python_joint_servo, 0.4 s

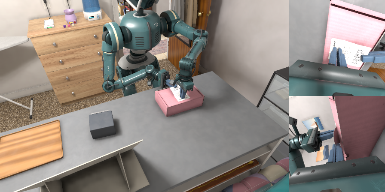R joints 16 19 -59 123 135 59 -28, 457 -4 92, 97 24 -7, -7 1 -100, 0. L joints 92 3 -93 59 93 -89 -41, 544 -10 88, 0 0 -100, -99 12 0, 5. Torso joints 365. Base. Camera 1166 -550 805, -67 33 -66, 46 89 -3
right.servo_j([0.279, 0.330, -1.023, 2.143, 2.363, 1.036, -0.490])
right.gripper.move(0.000)
left.servo_j([1.607, 0.056, -1.618, 1.033, 1.627, -1.555, -0.711])
left.gripper.move(0.005)
torso.move(0.365)
base.move(0.000, 0.000, 0.000)

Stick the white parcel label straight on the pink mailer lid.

right.servo_j([0.285, 0.327, -1.021, 2.153, 2.377, 1.046, -0.503])
right.gripper.move(0.009)
left.servo_j([1.593, 0.052, -1.623, 1.023, 1.621, -1.546, -0.716])
left.gripper.move(0.007)
